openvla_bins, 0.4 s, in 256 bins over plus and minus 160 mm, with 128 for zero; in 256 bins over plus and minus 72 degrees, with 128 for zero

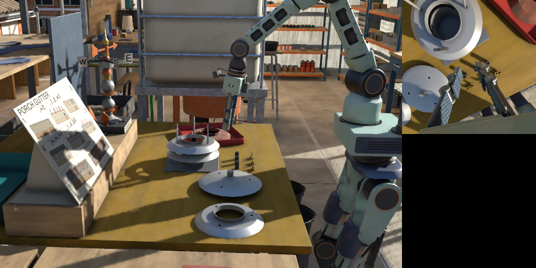R 101 -42 1747, -14 93 35, 34 -29 90, 35. Base. Camera 1548, 1 -95 -31

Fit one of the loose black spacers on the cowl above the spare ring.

153 182 145 126 112 111 58 128 128 128
